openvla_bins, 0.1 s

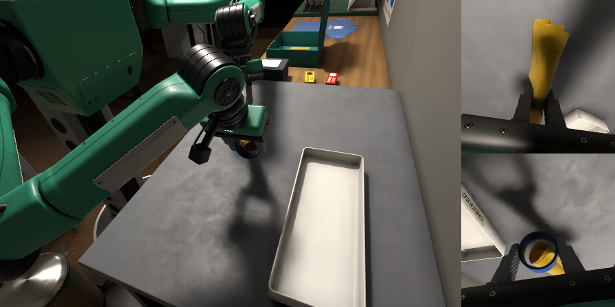R 36 -15 511, 30 43 85, -91 -14 39, 54. L 38 -116 647, 15 91 38, 99 -13 -6, 18. Camera 417, -10 -76 -65

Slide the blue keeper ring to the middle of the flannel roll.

130 127 130 133 117 121 104 128 128 128 128 128 128 23
